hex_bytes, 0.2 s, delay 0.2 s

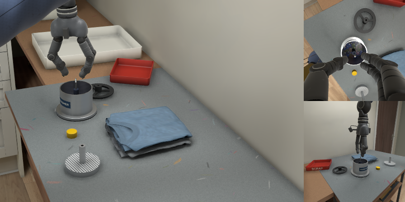R -214 625 1335, 8 100 0, 100 -8 -6, 35, tips 0 -30 177, 15 28 178, -15 28 178. Camera 776, 2 48 88, 100 -5 0

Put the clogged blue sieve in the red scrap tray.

8017FF8008008007FFC47800800800800800800800800800
